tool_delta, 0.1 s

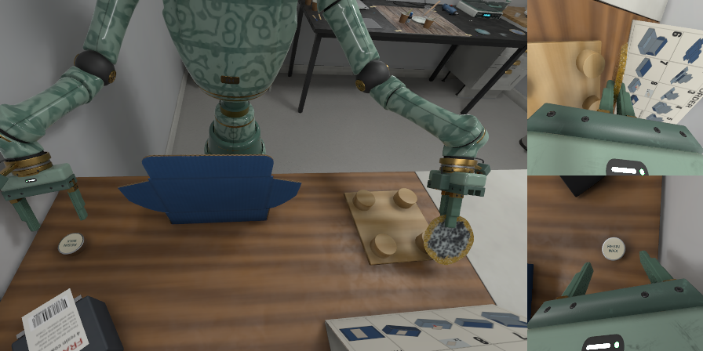R -427 522 251, 17 85 -49, -94 -1 -33, 84. L 486 478 261, -4 69 -73, -4 -73 -69, 7. Base. Camera 1395, 7 79 61, 100 -8 0

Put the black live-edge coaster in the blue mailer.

R500500500 L452520451499493512499 B500500500
